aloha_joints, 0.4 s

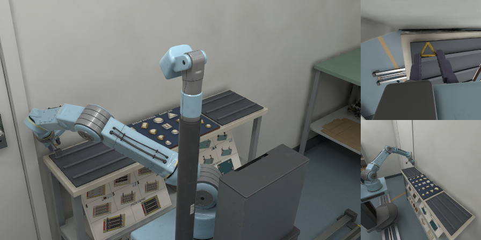R joints -43 58 -33 66 -11 60 -6, 696 247 895, 32 -29 -90, 18 -92 35, 29. Torso joints 478. Base. Camera -667 739 1847, 65 -56 -51, -64 -77 3
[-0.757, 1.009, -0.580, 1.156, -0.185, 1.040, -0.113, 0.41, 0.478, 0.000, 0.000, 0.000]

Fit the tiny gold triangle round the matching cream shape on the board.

[-0.680, 0.812, -0.531, 1.549, -0.096, 0.695, -0.135, 0.28, 0.478, 0.000, 0.000, 0.000]
